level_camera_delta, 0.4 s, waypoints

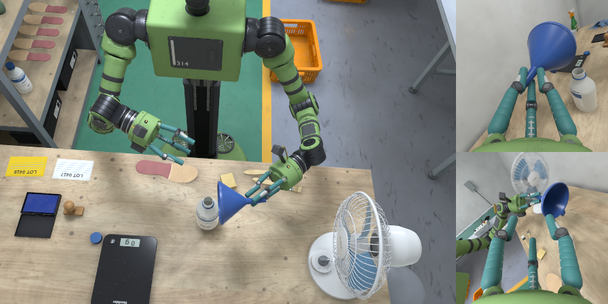R -61 857 451, 89 22 -39, -39 -5 -92, 54. L 122 929 353, -77 -1 -63, -64 2 77, 20. Camera 1202, 5 88 47, 100 -6 0

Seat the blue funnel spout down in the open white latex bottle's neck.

R534517480492501504497 L482480518501497530481
